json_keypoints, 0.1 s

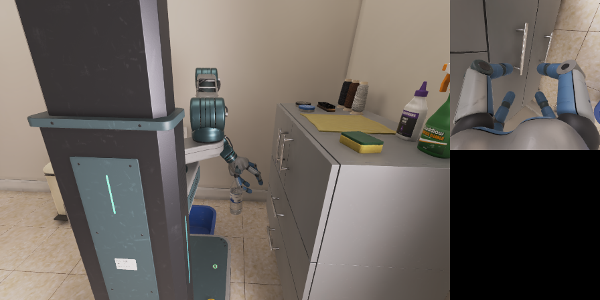R 357 -323 172, -1 -64 -76, 61 60 -51, 70, tips 0 -45 157, 45 0 158, 0 45 157, -45 0 158. Camera -556 -229 715, 92 4 -38, 5 -100 1
{"arm": {"points": [358.4, -245.9, 263.4, 329.8, -350.5, 195.0, 385.0, -296.0, 148.4], "thumb": [0.0, -44.7, 157.3], "index": [44.7, 0.0, 157.7], "middle": [0.0, 44.8, 157.4], "ring": [-44.5, 0.0, 157.7]}}

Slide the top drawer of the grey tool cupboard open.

{"arm": {"points": [327.8, -258.9, 216.4, 296.2, -369.7, 160.1, 358.1, -325.7, 111.3], "thumb": [0.0, -44.4, 157.5], "index": [44.8, 0.0, 157.8], "middle": [0.0, 44.8, 157.8], "ring": [-44.8, 0.0, 157.8]}}
